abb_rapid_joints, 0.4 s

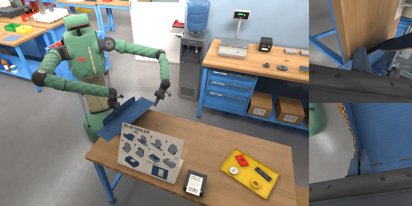R joints 100 13 -115 98 98 -67 -40, 712 121 51, -1 -1 -100, 86 51 -1, 3. L joints 28 71 -34 101 111 -49 33, 763 464 55, 42 -67 -61, 26 -56 79, 0. Torso joints 630. Base. Camera 2010 25 1212, -72 25 -65, 36 93 -4
T_ROB_R: MoveAbsJ [100.4,12.8,-115.1,97.9,97.7,-66.7,-39.7], vmax, fine, tool0;
T_ROB_R: g_MoveTo 2.7;
T_ROB_L: MoveAbsJ [27.7,70.7,-34.5,100.8,110.7,-48.7,33.2], vmax, fine, tool0;
T_ROB_L: g_MoveTo 0.0;
Set_torso [630.5];
Set_base [0.0,0.0,0.0];

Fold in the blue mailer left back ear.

T_ROB_R: MoveAbsJ [100.3,12.8,-115.2,97.9,97.7,-66.7,-39.6], vmax, fine, tool0;
T_ROB_R: g_MoveTo 0.3;
T_ROB_L: MoveAbsJ [28.6,69.2,-37.6,104.2,103.9,-47.2,43.0], vmax, fine, tool0;
T_ROB_L: g_MoveTo 0.3;
